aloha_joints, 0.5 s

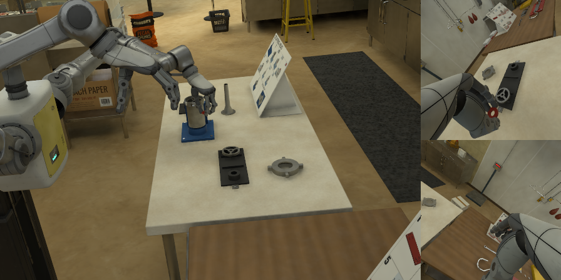R joints 1 134 28 98 123 -71 27, 523 -426 1390, 0 0 -100, 100 0 0, 104, tips 9 -10 133, 25 112 135, 7 113 135, -11 113 131. L joints 75 86 -74 120 89 -45 14, 617 309 1041, 1 0 -100, -77 64 -1, 18, tips 16 -32 134, 26 -65 135, 7 -67 135, -12 -46 60. Torso joints 709. Base. Camera 694 -1438 1794, -3 89 -45, 100 -1 -10
[1.306, 1.509, -1.287, 2.090, 1.549, -0.777, 0.237, 0.17, 0.016, -0.032, 0.134, 0.026, -0.065, 0.135, 0.007, -0.067, 0.135, -0.012, -0.046, 0.060, 0.011, 2.335, 0.491, 1.715, 2.147, -1.237, 0.472, 1.00, 0.009, -0.010, 0.133, 0.025, 0.112, 0.135, 0.007, 0.113, 0.135, -0.011, 0.113, 0.131, 0.709, 0.000, 0.000, 0.000]

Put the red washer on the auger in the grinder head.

[1.283, 1.736, -1.234, 2.081, 1.701, -0.812, 0.165, 0.03, 0.016, -0.042, 0.131, 0.025, -0.060, 0.134, 0.007, -0.062, 0.133, -0.012, -0.046, 0.060, 0.009, 2.337, 0.491, 1.714, 2.147, -1.236, 0.472, 1.00, 0.009, -0.010, 0.133, 0.025, 0.112, 0.135, 0.007, 0.113, 0.135, -0.011, 0.113, 0.131, 0.709, 0.000, 0.000, 0.000]
